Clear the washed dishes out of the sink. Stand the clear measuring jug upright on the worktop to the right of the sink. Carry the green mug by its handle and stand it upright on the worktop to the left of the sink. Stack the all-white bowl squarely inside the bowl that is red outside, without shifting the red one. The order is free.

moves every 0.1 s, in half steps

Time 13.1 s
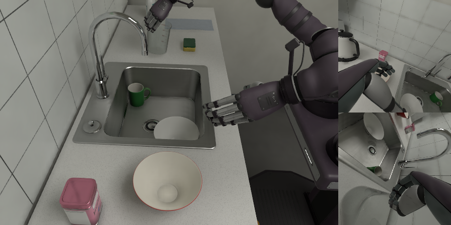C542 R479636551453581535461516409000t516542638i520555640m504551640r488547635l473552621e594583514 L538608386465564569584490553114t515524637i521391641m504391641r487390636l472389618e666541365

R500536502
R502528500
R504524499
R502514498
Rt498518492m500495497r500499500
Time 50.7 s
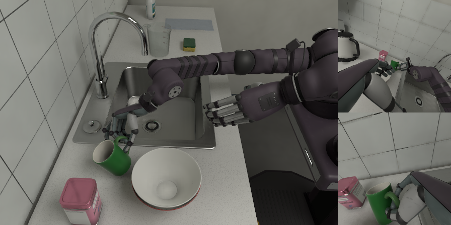C542 R461657385479570432406505534014t514519639i518522611m505573642r492520605l476529597e568631470 L538608386465564569585490553114t515524637i521391641m504391641r487390636l472389618e666541365

R513526518t500507500i499505499m501501502r501508502
R512522516i500508503m500498500r500508501
R512524516t500502501i501508505m499497498r499508500
R510522513t499496500i501500503r499498499
R507514509t499491500i500494501r499495499
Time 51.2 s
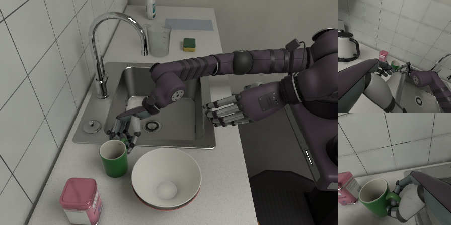C542 R463662388479570432406505534014t514522640i518530615m504571641r491529606l476529597e568635476 L538608386465564569585490553114t515524637i521391641m504391641r487390636l472389618e666541365

Rt500495499r500492499
Rt500499500i500498500r500497500
Ri500502499r501500500
Rt500502500i501504498
Ri501504499r500502500
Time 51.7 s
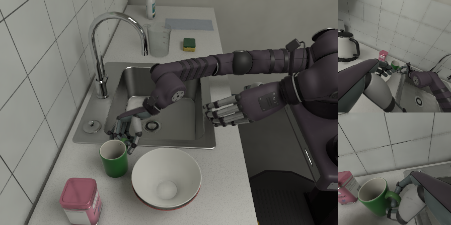C542 R463663388479570432406505534015t514519640i519528613m504571641r492525606l476529597e569635476 L538608386465564569585490553114t515524637i521391641m504391641r487390636l472389618e666541365

Ri501503499
Ri500501500
Ri499498501
R502496502i498495501
Ri499497501
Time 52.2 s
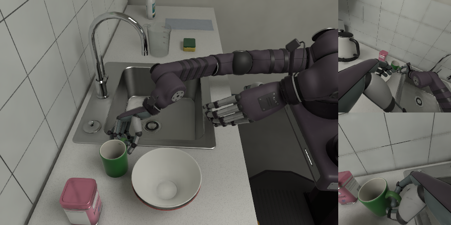C542 R463663388479570432406506535015t514520639i518528614m504571641r492526606l476529597e569635476 L538608386465564569585490553114t515524637i521391641m504391641r487390636l472389618e666541365

Ri500499500
hold
Ri501504506m500504499r500504507l499504506
Rt498485500i501511510m500509499r499510511l498509509
R502498502i501512510r498510511l498509508
Ri500513509m500505500r499511510l499510508
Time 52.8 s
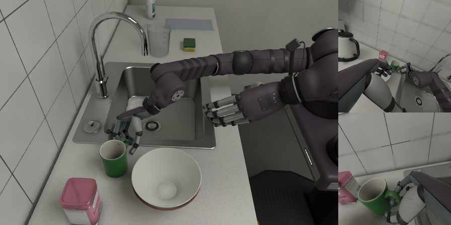C542 R463663388479570432406506535033t512509640i519536624m504579640r490534616l474536605e569635477 L538608386465564569585490553114t515524637i521391641m504391641r487390636l472389618e666541365

Ri500514509r500512509l500511507
Ri501514508r499513509l500512507
Ri501515507r500513508l500512506
Ri501515506r500514507l500513505
Ri500516505r500515507l500513504
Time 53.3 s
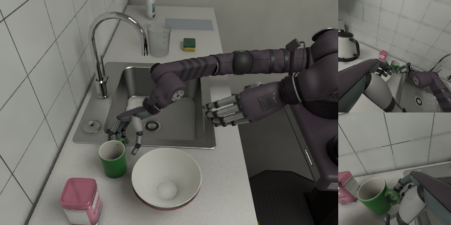C542 R463663388479570432406506535048t512505639i520556635m504580640r489551628l474552615e569635477 L538608386465564569585490553114t515524637i521391641m504391641r487390636l472389618e666541365

Ri501516504r500515506l500514503
Ri501515502r499516505l499514503
Ri501510501r498514502l499514502
Rr498512501l499513501
Rr499507500l499510501
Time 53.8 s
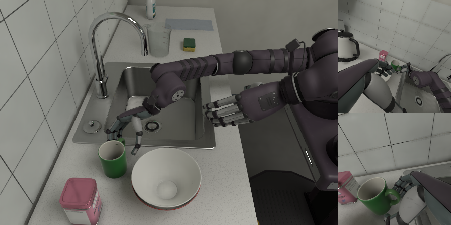C542 R463663388479570432406506534059t512505639i521579640m504580640r488577636l473577620e569635477 L538608386465564569585490553114t515524637i521391641m504391641r487390636l472389618e666541365

Rt503501500i500498500m500498500r500501500l500504500
R506488511t503504500m500499500
R511474525t503500500i500499500l500499500
R516458540t501506500i500497500m500498500e503496540
R517448548t500499500i500500501m500499500
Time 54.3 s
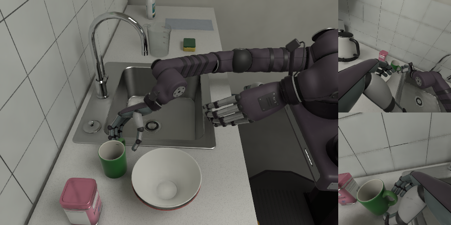C542 R464659391479570432406505535055t515507639i521577640m504578640r488578636l473581621e569635481 L538608386465564569585490553114t515524637i521391641m504391641r487390636l472389618e666541365

R518442554t500505500i500497500m500499500
R522438556t500498500i500501500
R536428541
R555416521
R570410496e507464533
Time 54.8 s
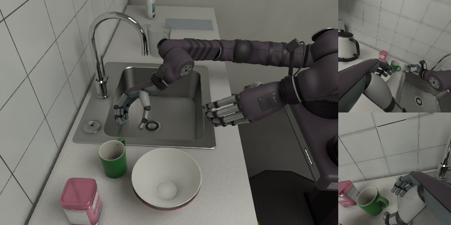C542 R469647401479570432406505535054t515508639i521576640m504577640r488578636l473581621e571630492 L538608386465564569585490553114t515524637i521391641m504391641r487390636l472389618e666541365

R576412481e505460522
R566426481e501466510
R555438486
R535460493
hold
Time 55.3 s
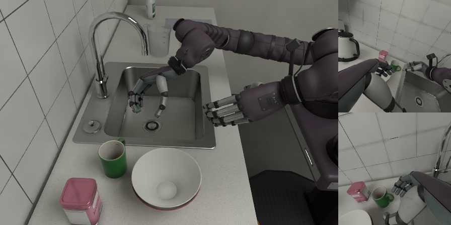C542 R483630398478570432406505535054t515507639i521577640m504577640r488578636l473581621e572623496 L538608386465564569585490553114t515524637i521391641m504391641r487390636l472389618e666541365

R506492499
hold
hold
hold
hold
